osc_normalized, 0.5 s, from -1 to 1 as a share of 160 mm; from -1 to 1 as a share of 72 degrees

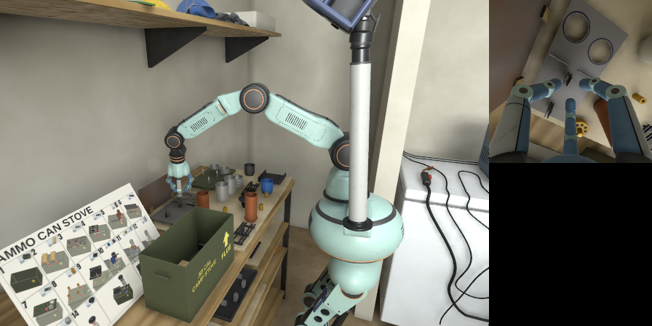R 632 100 104, 9 -15 -99, -100 -1 -9, 33, tips 0 -25 147, 21 12 147, -21 12 147. Base. Camera -66 1107 659, 35 -87 -34, -93 -37 0

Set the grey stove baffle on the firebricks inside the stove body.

[0.024, 0.002, -0.053, 0.000, 0.000, 0.000, 0.53, 0.000, 0.000, 0.000, 0.000, 0.000, 0.000, 0.000, 0.000, 0.000, 0.000, 0.000, 0.000]
